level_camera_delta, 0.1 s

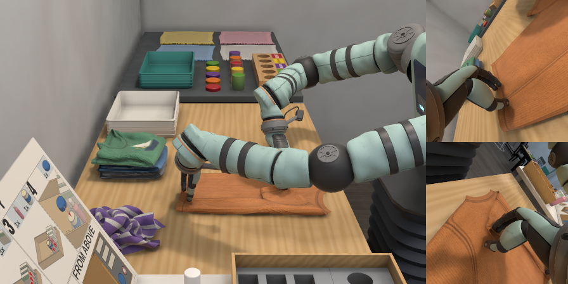R 169 636 1243, -1 100 9, 17 9 -98, 30, tips 13 18 105, 18 60 106, 4 61 105. L -56 639 1186, -10 99 7, 14 9 -99, 30, tips 12 -18 104, 17 -61 105, 3 -61 105. Base. Camera 662, 0 40 92, 100 0 0

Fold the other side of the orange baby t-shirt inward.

R500491507498500500501t499499500i500501500m500500500 L500490505498500497499t500500500i500500500m500500500
